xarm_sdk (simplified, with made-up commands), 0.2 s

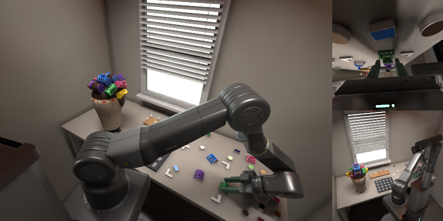R 254 -448 35, 19 74 -64, -97 24 0, 42. Base. Camera -203 -259 672, 81 19 -56, 26 -96 6
arm.set_servo_cartesian([254.4, -448.3, 35.5, 180.0, 49.9, -104.2])
arm.set_gripper_position(322)
base.move(0.0, 0.0, 0.0)

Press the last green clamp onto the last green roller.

arm.set_servo_cartesian([254.6, -449.1, 35.8, 180.0, 49.9, -104.2])
arm.set_gripper_position(13)
base.move(0.2, 0.2, 0.0)
